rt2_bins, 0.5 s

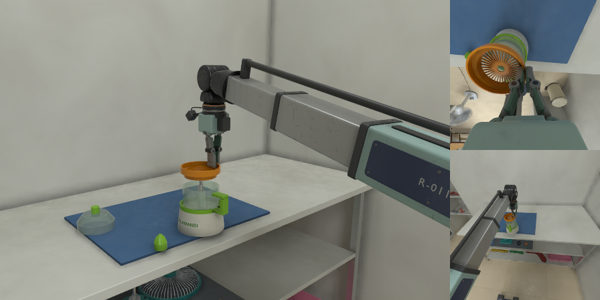R 846 -127 186, 0 0 -100, 10 -100 0, 3. Base. Camera 61 571 446, 71 -67 -21, -68 -73 1

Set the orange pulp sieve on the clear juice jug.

0 127 128 122 128 128 128 255 128 128 128
